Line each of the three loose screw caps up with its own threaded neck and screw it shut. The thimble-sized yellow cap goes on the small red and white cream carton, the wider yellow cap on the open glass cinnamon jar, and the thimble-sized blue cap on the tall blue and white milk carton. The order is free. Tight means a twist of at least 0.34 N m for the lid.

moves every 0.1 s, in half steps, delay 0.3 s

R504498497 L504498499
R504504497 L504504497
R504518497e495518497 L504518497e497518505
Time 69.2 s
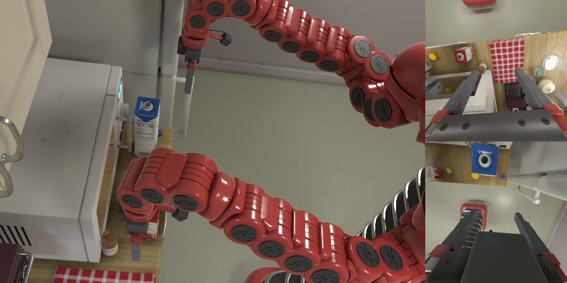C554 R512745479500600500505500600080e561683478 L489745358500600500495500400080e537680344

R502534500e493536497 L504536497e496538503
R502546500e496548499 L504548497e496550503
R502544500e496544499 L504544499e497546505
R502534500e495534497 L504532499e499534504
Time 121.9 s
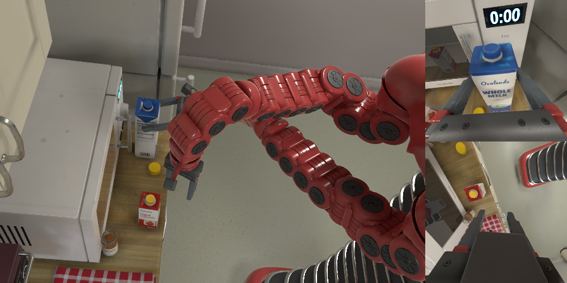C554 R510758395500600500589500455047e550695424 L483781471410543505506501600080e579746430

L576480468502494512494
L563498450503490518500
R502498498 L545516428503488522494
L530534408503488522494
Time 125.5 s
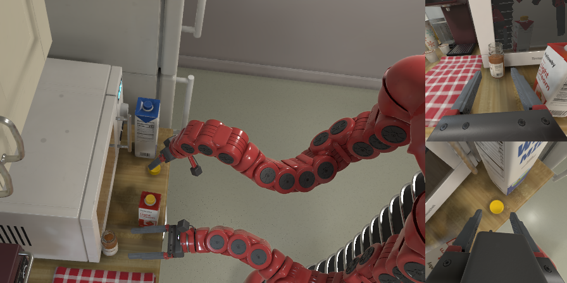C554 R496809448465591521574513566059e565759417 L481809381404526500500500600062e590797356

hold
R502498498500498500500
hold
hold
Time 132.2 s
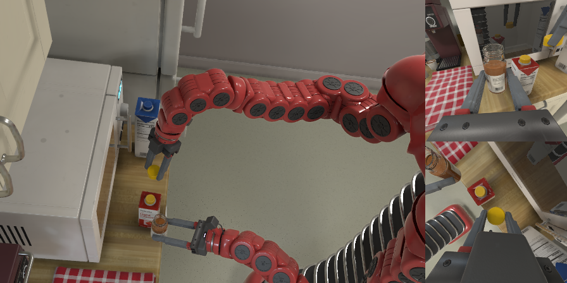C554 R493782423482596480425500567038e553723448 L498791385407526527527500596042e596787334

R521462400490466502500
R520456385488460502500
R522458379486458504500
R522462385486460504500
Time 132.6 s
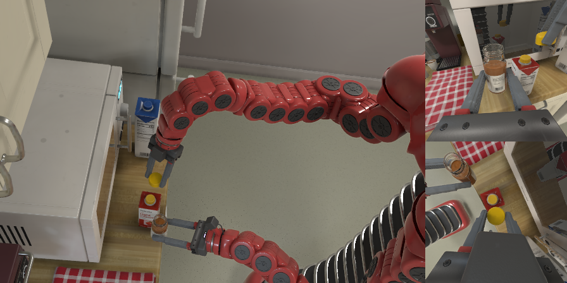C554 R495779413484596475415500553038e553722445 L498791385407526527527500596042e596787333

R521472404489468506500
R516480425491476506500
R511490452494484503500
R506498475496492501500
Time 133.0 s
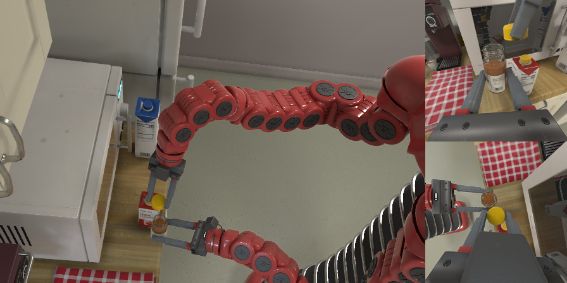C554 R498772392490593465405501530038e550720437 L498791385407526527527500596042e596787334

R505502491498496500500
hold
hold
hold
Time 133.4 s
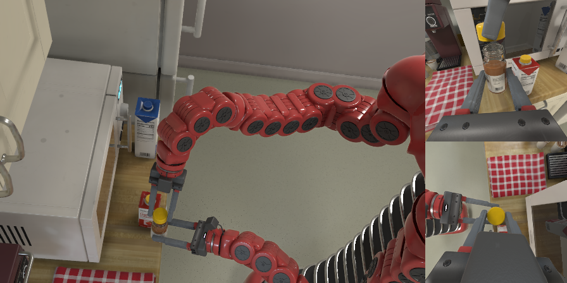C554 R499771383492592461402500521038e548719432 L498791385407526527527500596042e596787333

hold
hold
R502498502 L502498502
R503498504
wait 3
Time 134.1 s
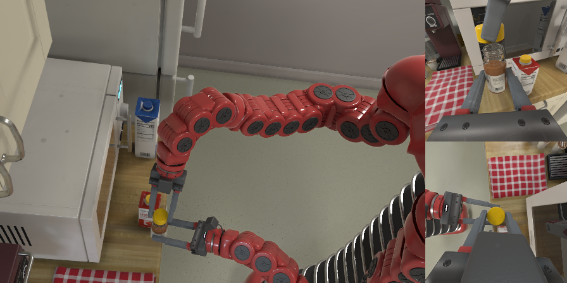C554 R500771383492591460402500520038e549720432 L498791385407526527527500596042e596787333

R502502502
R502508502
R502512502
R502514502
R504512501
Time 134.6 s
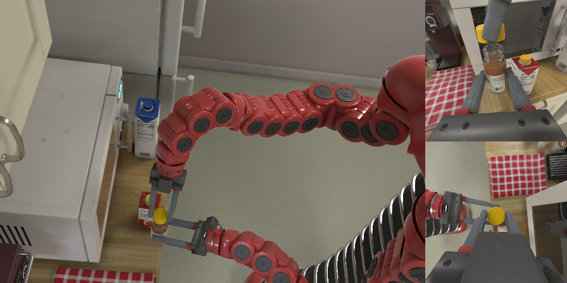C554 R500771384492591460402500521038e549720432 L498791385407526527527500596042e596787334

R504510499
R502504500
hold
R502498498
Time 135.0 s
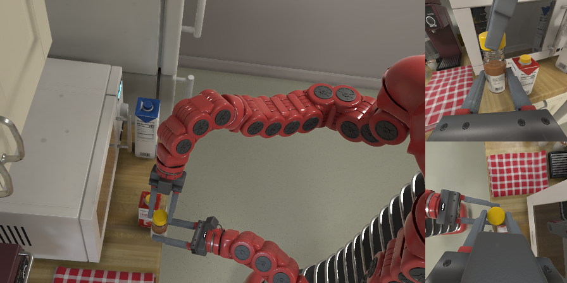C554 R500774384492591460402500521038e549721432 L498791385407526527527500596042e596787334

R504498497
R506500497
R506500501
hold
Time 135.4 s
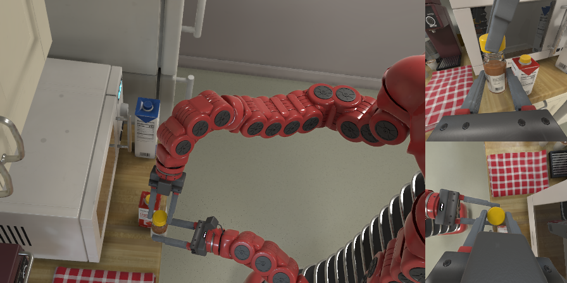C554 R499775384492591460402500521038e549722432 L498791385407526527527500596042e596787334

R503498504
R500500502
R500504500
hold
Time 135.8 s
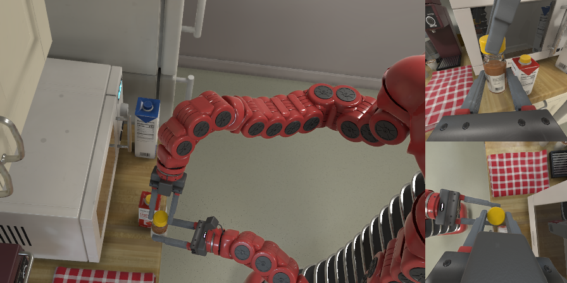C554 R500775384492591460402500521038e549722432 L498791385407526527527500596042e596787334

hold
hold
hold
R504500499
